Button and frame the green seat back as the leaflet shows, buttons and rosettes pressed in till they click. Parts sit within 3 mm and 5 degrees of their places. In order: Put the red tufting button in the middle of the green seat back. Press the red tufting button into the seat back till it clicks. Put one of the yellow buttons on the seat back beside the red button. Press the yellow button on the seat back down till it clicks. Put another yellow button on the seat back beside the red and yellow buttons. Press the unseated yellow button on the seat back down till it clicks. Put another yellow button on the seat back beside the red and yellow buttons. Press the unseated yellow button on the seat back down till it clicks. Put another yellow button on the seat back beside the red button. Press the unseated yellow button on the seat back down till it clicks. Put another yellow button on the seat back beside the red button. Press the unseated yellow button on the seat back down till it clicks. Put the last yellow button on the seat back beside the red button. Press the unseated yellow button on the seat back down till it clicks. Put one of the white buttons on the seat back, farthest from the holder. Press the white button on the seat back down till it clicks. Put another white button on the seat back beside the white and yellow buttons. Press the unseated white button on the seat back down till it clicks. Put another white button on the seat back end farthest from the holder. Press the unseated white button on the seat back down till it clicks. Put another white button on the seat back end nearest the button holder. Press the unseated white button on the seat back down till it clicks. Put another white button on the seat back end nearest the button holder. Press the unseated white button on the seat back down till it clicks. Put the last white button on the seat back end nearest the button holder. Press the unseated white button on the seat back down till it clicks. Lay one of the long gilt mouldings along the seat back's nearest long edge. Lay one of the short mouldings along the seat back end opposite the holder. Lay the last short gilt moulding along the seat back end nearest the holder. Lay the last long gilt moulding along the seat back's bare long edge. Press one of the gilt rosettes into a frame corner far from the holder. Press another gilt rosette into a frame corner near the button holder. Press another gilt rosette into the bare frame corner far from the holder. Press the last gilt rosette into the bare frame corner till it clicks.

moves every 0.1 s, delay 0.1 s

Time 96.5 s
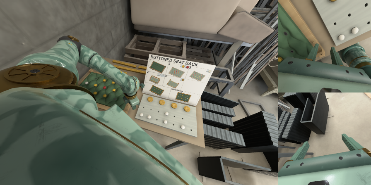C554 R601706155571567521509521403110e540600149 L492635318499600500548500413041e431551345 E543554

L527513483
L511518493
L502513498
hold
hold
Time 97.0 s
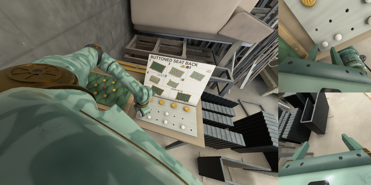C554 R601706155571567521509521403110e541600149 L504642311499600500549500413041e448559347 E543554

hold
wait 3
L500500500
hold
hold
L500509499
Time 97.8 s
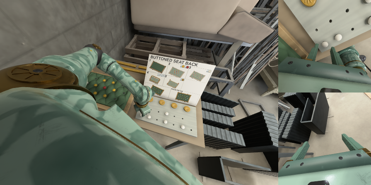C554 R601706155571567521509521403110e541600149 L504642311500600500549500413041e448559347 E543554

L500519499
L500519500
L500515500
L500508500
hold
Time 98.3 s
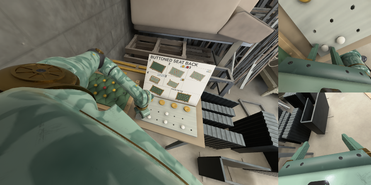C554 R601706155571567521509521403110e541600149 L504650310500600500549500413041e449563345 E543554

hold
L500500500500501500460
hold
L500500500500500500500
hold
L500497500
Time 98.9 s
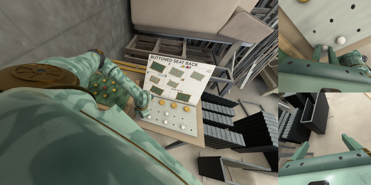C554 R601706155571567521509521403110e541600149 L504650311500600500548500412024e449564345 E543554

L500488500
L498476501e497485505
L491465507
L483461514
L472473523
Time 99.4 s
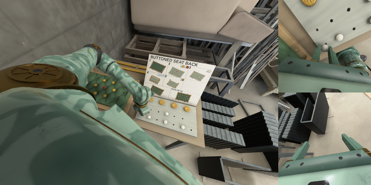C554 R601706155571567521509521403110e540600149 L503641312500600500548500412024e445557347 E543554

L463486530
L459495534
L458499535
L458500534
L459500534
